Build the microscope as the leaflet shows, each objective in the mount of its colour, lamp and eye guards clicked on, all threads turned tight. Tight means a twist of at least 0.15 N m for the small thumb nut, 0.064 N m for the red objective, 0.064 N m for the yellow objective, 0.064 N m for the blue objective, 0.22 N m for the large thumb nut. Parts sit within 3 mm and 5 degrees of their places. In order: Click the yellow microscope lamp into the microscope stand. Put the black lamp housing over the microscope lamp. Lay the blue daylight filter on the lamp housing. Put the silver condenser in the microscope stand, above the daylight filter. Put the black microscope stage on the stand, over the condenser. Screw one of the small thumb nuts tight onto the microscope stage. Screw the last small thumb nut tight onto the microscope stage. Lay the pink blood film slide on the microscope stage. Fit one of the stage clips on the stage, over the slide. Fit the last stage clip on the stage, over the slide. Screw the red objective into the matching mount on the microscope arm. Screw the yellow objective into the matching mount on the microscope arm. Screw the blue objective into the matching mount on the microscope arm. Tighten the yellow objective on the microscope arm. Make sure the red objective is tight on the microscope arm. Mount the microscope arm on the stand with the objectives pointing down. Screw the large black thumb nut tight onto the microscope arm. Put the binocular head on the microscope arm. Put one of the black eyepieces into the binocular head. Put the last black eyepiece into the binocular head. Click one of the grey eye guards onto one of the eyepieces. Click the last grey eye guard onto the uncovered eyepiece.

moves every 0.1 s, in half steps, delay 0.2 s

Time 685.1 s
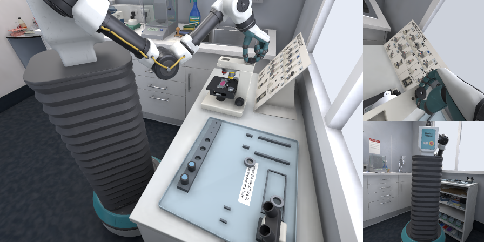C541 R568577435500600501600500510026t513526624i524566625m506567625r490540564l479539558e479570417

R498496498500546500500i498489497r500500497l501500498
R496496497498546500500t508522493m499484494l500500498
R496496497498546502500t511523493i498491497r500500497l500500498
R495496495498546502500
R495496495500546500500t514523493r499500497l500500498
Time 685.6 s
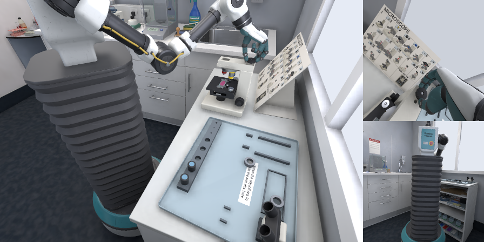C541 R569577435500600501596500472024t508527623i524564625m507568626r491540560l479539555e478568423

R495496495500544500500
R494496499500530500500
R497496504t513523493i497488497m499490496r500501499l500501498
hold
hold
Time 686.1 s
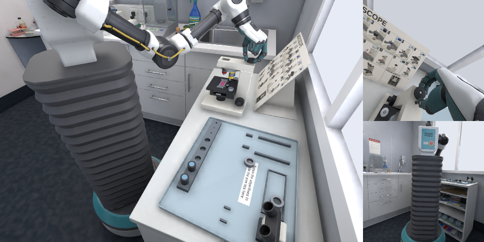C541 R568577434500600501584500446023t510527624i524565625m506564625r490540558l479540552e479565426

R499496504t507512497i499494498m500495498
R499496504500492500500t501500500i501500500m501500500r500499500l500499501
R499496504500456500500t501498500i500502500m501502500
R499496504500418500500t501496500i500504500m500504500
R497496504500394500500t502496500i500506500m500506500r500500502l501500502
R498496502500398500500t504496500i500505500m500506500r500500503l501500503
